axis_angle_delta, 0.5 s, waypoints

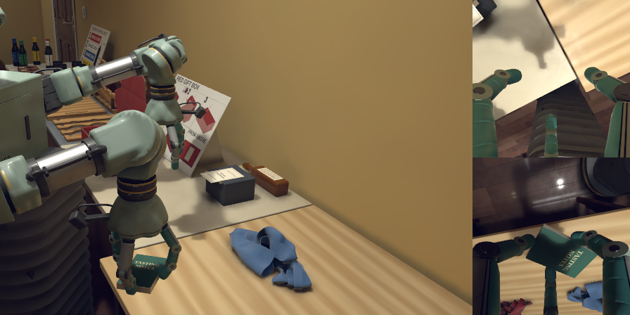R 521 -302 167, 0 0 -100, 1 100 0, 58, tips 0 -34 145, 35 19 146, -34 18 146. L 427 126 211, 3 0 -100, 64 -77 2, 96, tips 0 60 147, 47 -27 147, -47 -27 147. Base. Camera 769 -920 635, -14 92 -36, 98 17 5

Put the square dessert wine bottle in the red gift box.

right position: 0.0 0.1 0.0; gripper: 4.4; thumb: 0.0 0.6 -0.1; index: -1.9 -0.5 -0.5; middle: 1.9 -0.4 -0.5
left position: 10.0 13.4 -0.3; rotation: -0.01 -0.06 1.00 36.4; gripper: 10.0; thumb: 0.0 -0.2 -0.1; index: 0.3 -0.2 -0.1; middle: -0.3 -0.2 -0.1
base: 0.0 0.0 0.0
